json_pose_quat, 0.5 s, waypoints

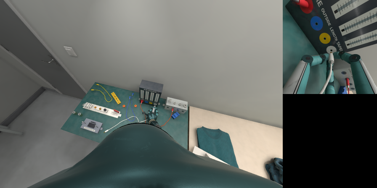R 493 -165 856, 91 -37 -19, -22 -81 54, 4, tips 0 -9 149, 15 9 150, -3 2 148. Base. Camera 100 -5 1713, 55 -4 -83, -7 -100 0
{"arm": {"position": [0.493, -0.165, 0.856], "rotation": [0.298, 0.768, 0.077, 0.561], "gripper": 0.004, "thumb": [0.000, -0.009, 0.149], "index": [0.015, 0.009, 0.150], "middle": [-0.003, 0.002, 0.148]}, "base": [0.000, 0.000, 0.000]}

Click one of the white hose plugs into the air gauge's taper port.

{"arm": {"position": [0.512, -0.173, 0.853], "rotation": [0.323, 0.748, 0.081, 0.574], "gripper": 0.000, "thumb": [0.001, 0.003, 0.142], "index": [0.000, -0.006, 0.138], "middle": [0.010, -0.005, 0.137]}}
